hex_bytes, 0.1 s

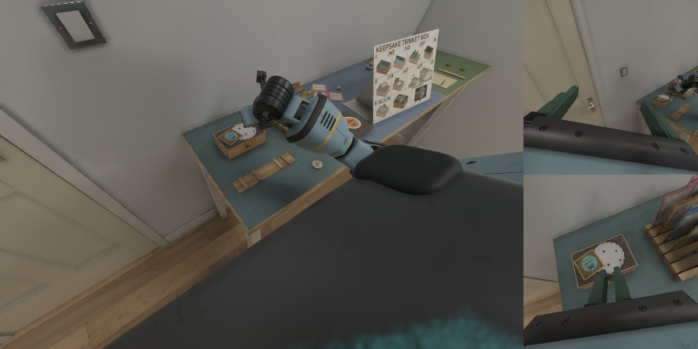R -29 387 515, -28 75 60, 90 -1 43, 13. L -492 -17 -121, -9 7 99, 92 39 6, 110. Base. Head -34 53. Camera 534, 0 80 61, 100 0 0

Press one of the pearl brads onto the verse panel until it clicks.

7EC7268B68537FE79AFF6800800800800800800000800800800800800
